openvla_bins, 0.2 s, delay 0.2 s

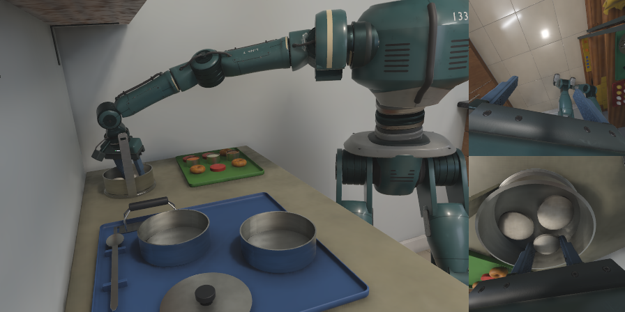R -313 54 1057, 14 79 59, -97 -1 25, 49. L 761 -59 499, 7 95 30, -98 0 21, 110. Base. Camera 388, -7 -95 -30

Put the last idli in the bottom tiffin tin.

128 127 128 128 128 128 109 128 128 128 128 128 128 255 128 128 128
